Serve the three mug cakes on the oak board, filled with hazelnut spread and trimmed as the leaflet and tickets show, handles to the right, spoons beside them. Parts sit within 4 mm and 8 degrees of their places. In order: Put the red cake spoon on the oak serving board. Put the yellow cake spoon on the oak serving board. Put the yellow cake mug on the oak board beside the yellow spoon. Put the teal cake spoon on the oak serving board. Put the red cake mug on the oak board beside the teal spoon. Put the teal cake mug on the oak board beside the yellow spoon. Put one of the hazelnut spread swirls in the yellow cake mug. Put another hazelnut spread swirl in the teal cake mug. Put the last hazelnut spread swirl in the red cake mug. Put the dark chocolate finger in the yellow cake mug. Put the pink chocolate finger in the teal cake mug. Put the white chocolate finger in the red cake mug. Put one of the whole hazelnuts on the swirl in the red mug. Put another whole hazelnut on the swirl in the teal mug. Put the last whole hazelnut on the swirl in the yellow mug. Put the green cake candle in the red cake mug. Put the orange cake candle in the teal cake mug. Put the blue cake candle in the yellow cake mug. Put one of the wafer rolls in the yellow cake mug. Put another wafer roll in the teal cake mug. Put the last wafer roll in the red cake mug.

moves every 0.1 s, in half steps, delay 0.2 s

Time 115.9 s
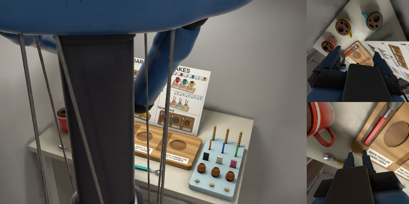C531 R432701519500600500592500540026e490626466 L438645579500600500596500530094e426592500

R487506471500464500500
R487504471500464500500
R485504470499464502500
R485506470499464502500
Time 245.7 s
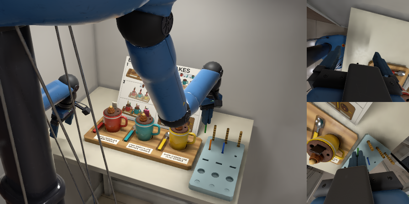C531 R554680516501600500592499540006e516624445 L407689508473596510534500594093e386626431

R400476539
R402476541
R400476539
R400478537
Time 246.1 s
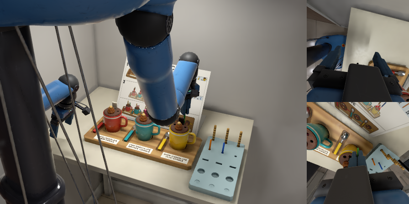C531 R532675524500600500592500540006e509625448 L407689507473596510534500594093e386626431

R398480533
R397480530
R395482526
R394488520
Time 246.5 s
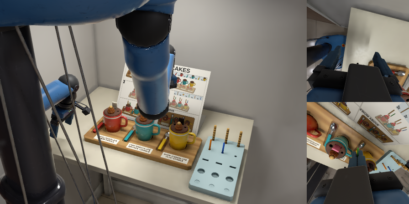C531 R510670532500600500592500540006e501623453 L407689508473596510534500594093e386626431

R392492516
R391496511
R390500505
R394504503
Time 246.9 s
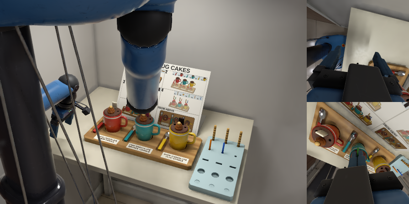C531 R486667537500600500592500540006e492621457 L407689508473596510534500594093e386626431

R416506501
R441506500
R470504501
hold
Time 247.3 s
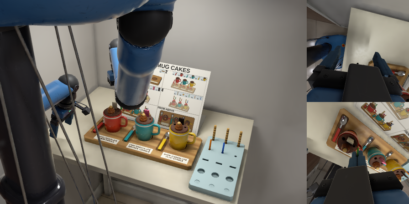C531 R465668537500600500591500540006e483618459 L407689507473596510534500594093e386626431

hold
hold
hold
hold
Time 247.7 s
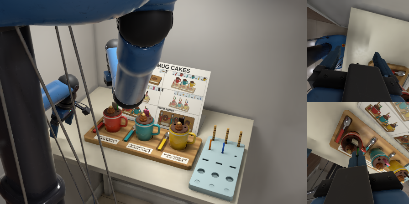C531 R463669537500600500592500540006e482618460 L408689508473596510534500594093e386626431

R500502500
R501508498
R501510498
R500514500
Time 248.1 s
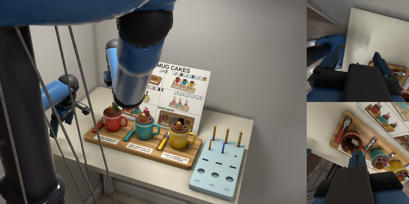C531 R463669537500600500591500540006e482618460 L407689507474596510534500594093e386626431

R500518500
R500520500
R500518500
R500514500
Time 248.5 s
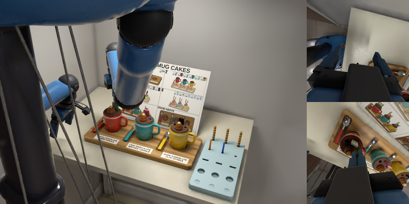C531 R463673537500600500591500540006e482618460 L407689507473596510534500594093e386626431

hold
R500502500
hold
hold
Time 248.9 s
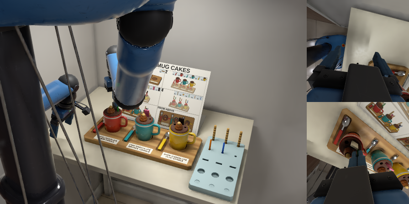C531 R463675537500600500591500540006e482618459 L407689507473596510534500594093e386626431

R500500500500500500514
hold
hold
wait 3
R498488499
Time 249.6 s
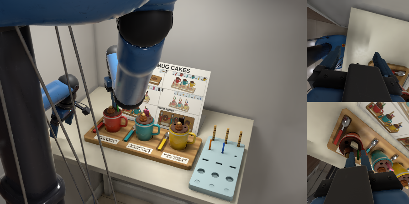C531 R463676537500600500591500540020e482618460 L407689508473596510534500594093e386626431

R498466499
R505456496
R516460494
R537470487502500501500
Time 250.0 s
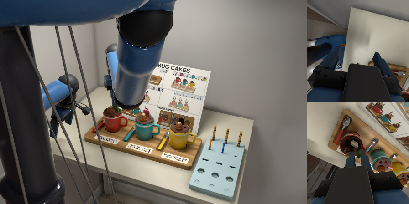C531 R463672537500600500591500540020e482618459 L407689508473596510534500594093e386626431

R561482477
R581494469503500500500
R593502466503500500500
R597506464502500501500
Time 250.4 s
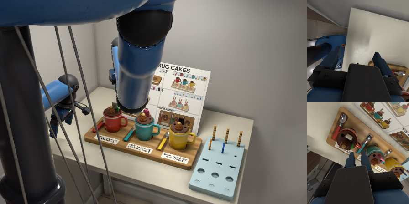C531 R471665534499600501591500540020e486621456 L407689508474596509534500594093e386626431

R594508464503500502500
R596508465
R597506464503500500500
R597504464503500500500
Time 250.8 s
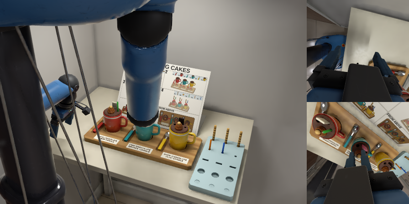C531 R492666526498600504591500540020e494627447 L408689507473596510534500594093e386626431

R596506465503502500500
R596508465503502500500
R596512465503500500500
R594516464503500502500
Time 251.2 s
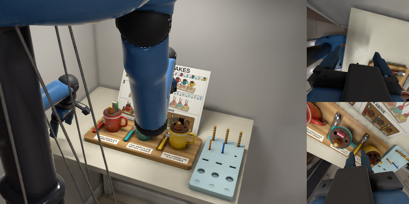C531 R513668519497600506592500540020e500630439 L407689507474596510534500594093e386626431

R593520466503500502500
R592530468503500500500
R590542471503500500500
R586550473504500501500
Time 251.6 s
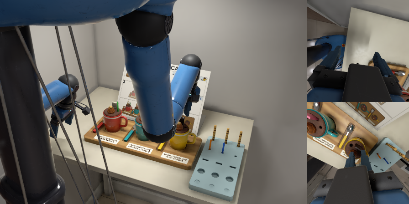C531 R534671511495600509592501540020e506631434 L407689507474596510534500594093e386626431

R581556477504502501500
R568552480503502500500
R552538486503500500500
R532522493
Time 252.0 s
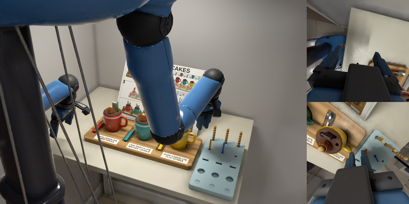C531 R553682505494599512592501540020e512630432 L407689507474596510534500594093e386626431

R511508498
hold
hold
hold
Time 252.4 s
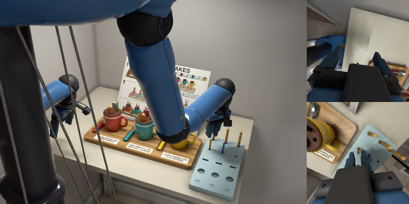C531 R561688503494599513592500540020e515629433 L408689507473596510534500594093e386626431

R501520498
R501538498500502500500
R502542501
R502536501
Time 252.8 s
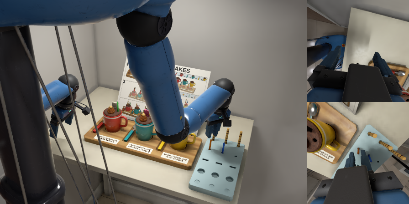C531 R561689503494599513592500540020e515630433 L407689507473596510534500594093e386626431

R500522500
hold
hold
hold
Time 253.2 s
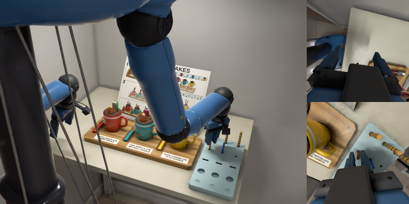C531 R561697503494599513592500539020e515629433 L408689508473596510534500594093e386626431

hold
R500500500500500500487
hold
hold
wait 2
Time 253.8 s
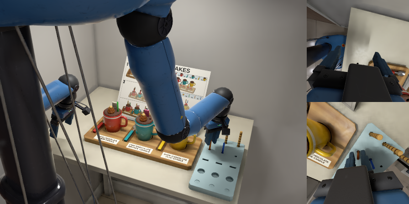C531 R561697503495599513592500539019e515629433 L407689507473596510534500594093e386626431

hold
R500496500
R500482500500500500497
R499466502
R493458507
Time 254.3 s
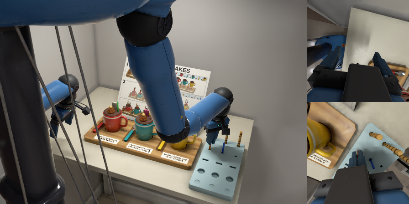C531 R561697503495599513592500539006e515629433 L407689507473596510534500594093e386626431

R482460514500500500507
R462466532
R443470548500498500500
R435468559
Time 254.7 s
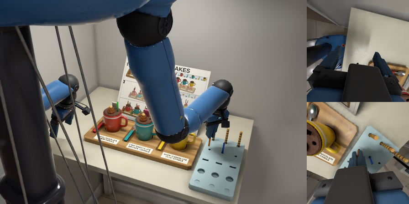C531 R560689504495599513592500539005e514630433 L407689507473596510534500594093e386626431

R430466563
R425464560
R419464551
R413466536
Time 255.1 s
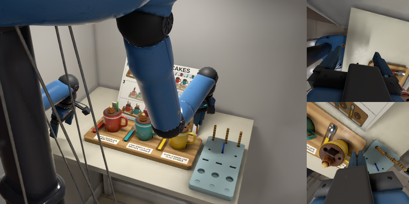C531 R546682517495599513592499540006e511628439 L407689507473596510534500594093e386626431

R407470520
R405470506
R403470495499498502500
R404474493
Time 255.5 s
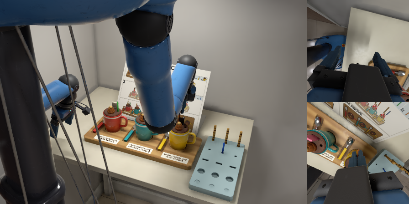C531 R527674525495599513592499540006e506628442 L407689508473596509534500594093e386626431

R409480494
R426490496
R450500498
R474504499
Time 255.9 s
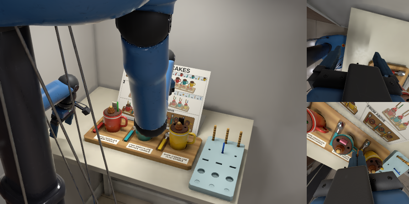C531 R506669524495599513592499540006e499630440 L407689507473596510534500594093e386626431

R493502500
R500500500502498501500
hold
R500500500500500500500
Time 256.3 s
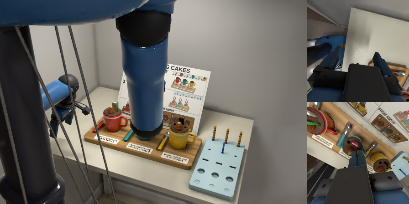C531 R499669524495599512592500540006e497630439 L407689508473596510534500594093e386626431

hold
R498504499
R500508497
R500510497
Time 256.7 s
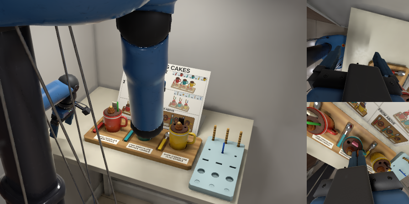C531 R499669524494599513591500541006e497630439 L407689507473596510534500594093e386626431

R501512498
R500518500
R500522500
R500518500
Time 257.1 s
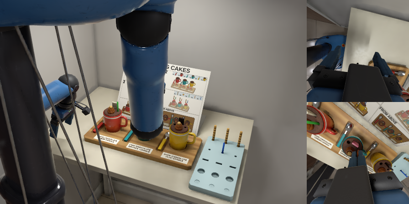C531 R499671523494599513591500541006e497630438 L407689507473596510534500594093e386626431

R500514500
hold
hold
hold
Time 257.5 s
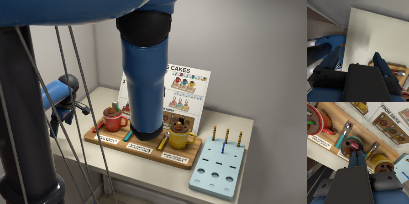C531 R499675523494599513591500541006e497630437 L407689507473596510534500594093e386626431

R500500500500500500514
hold
hold
hold
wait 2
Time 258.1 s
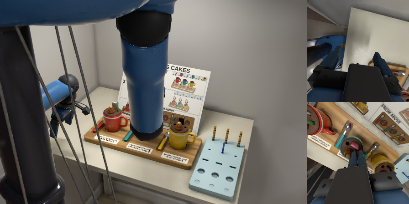C531 R499675523494599513591500541014e497631437 L407689507473596510534500594093e386626431

R500488500
R500466500
R504454498
R512458497
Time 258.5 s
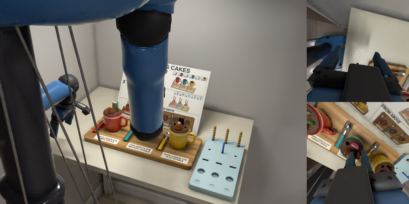C531 R499675523494599513591500541020e497630437 L407689507473596510534500594093e386626431

R526472491
R541490488
R558504480500500500500
R579510475
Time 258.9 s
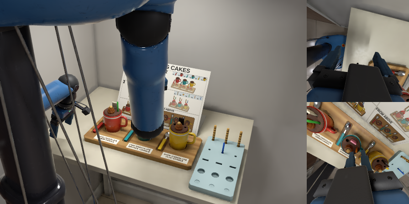C531 R501666522494599513591500541020e497630438 L407689507474596510534500594093e386626431

R593512470502500501500
R598514467
R598516467
R597520468
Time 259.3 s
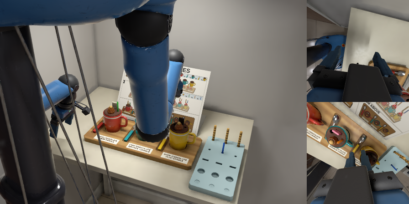C531 R518668517494599514591500541020e502631435 L407689508474596510534500594093e386626431

R597526468
R594534469
R592540468500502497500
R592542468
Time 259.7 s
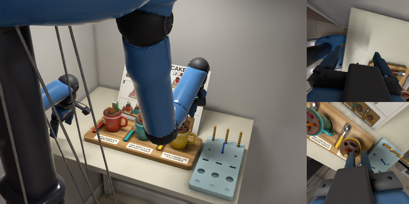C531 R539672510493599514591501541020e508631433 L407689507474596510534500594093e386626431

R592542468
R589538468498502499500
R578534470
R561526477
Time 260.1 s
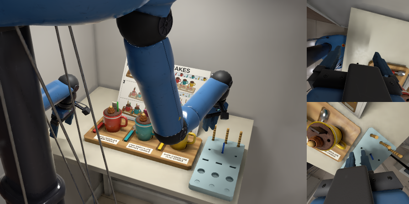C531 R560682503494599514592500540020e514630432 L407689507474596510534500594093e386626431

R537516487500500497500
R515504496
hold
hold
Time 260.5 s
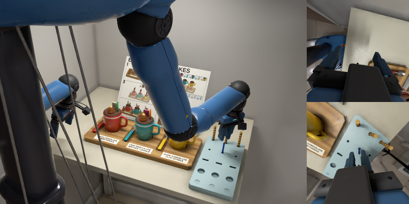C531 R574688498494599513592500540020e521628434 L408689507473596510534500594093e386626431

hold
R500520500
R500538500
R498544499500502500500
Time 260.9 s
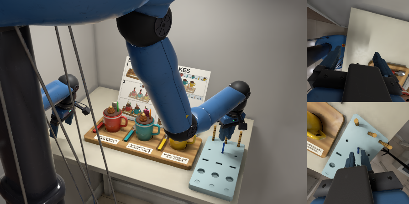C531 R574688498495599513592500540020e521628434 L407689507474596510534500594093e386626431

R499538502
R499522502
R500504500
hold
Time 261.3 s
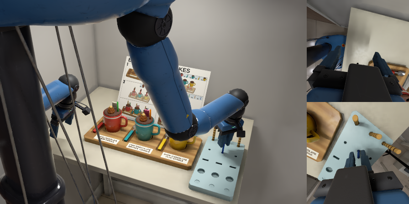C531 R574696498495599513592500539020e521627434 L408689507473596510534500594093e386626431

hold
R500500500500500500487
hold
hold
hold
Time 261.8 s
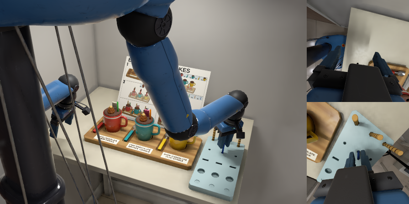C531 R574697498495599513592500539020e521627434 L407689507473596510534500594093e386626431

R500496500
R500482500
R498468499500500500497
R492458501
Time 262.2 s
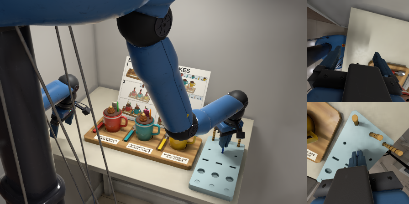C531 R574697498495599513592500539006e521627434 L407689507473596510534500594093e386626431

R484456506
R466460513500498500507
R447462519
R434456524
